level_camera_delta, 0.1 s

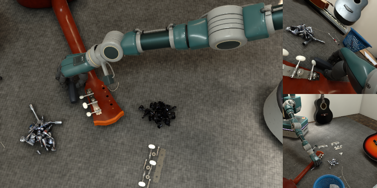R -150 985 541, -18 98 -7, -98 -19 -11, 22, tips 15 26 125, 21 63 126, 4 63 125, -13 64 122, -28 61 109. Camera 1004, 7 88 46, 100 -8 0

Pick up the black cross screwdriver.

R500499501500500500483t501523493i499490496m500496498r500497499l500499500
